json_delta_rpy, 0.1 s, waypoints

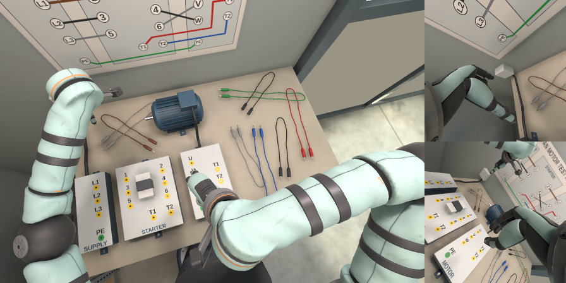R 383 -1 297, 0 -1 -100, 96 30 0, 19, tips 13 24 104, 18 55 105, 3 55 105. L 687 256 255, -7 20 -98, -87 -50 -4, 61, tips 13 11 103, 13 -89 104, 5 -37 63. Base. Camera 336 11 781, 31 -14 -94, -26 -96 6

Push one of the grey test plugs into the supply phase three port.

{"right": {"position": {"x": -1.0, "y": 0.5, "z": 0.2}, "thumb": {"thumb_x": -0.2, "thumb_y": -0.7, "thumb_z": 0.4}, "index": {"index_x": 0.0, "index_y": 0.3, "index_z": 0.4}, "middle": {"middle_x": 0.0, "middle_y": 0.2, "middle_z": 0.1}}, "left": {"position": {"x": -1.2, "y": 6.0, "z": -70.8}, "rotation": {"roll": 2.5, "pitch": 3.8, "yaw": 4.1}, "grip": 0.76, "thumb": {"thumb_x": -0.1, "thumb_y": -0.2, "thumb_z": 0.1}, "index": {"index_x": 0.6, "index_y": -0.1, "index_z": 0.4}, "middle": {"middle_x": 0.0, "middle_y": 0.0, "middle_z": -0.1}}, "base": {"forward": 0.6, "left": 0.6, "turn_left": 0.0}}
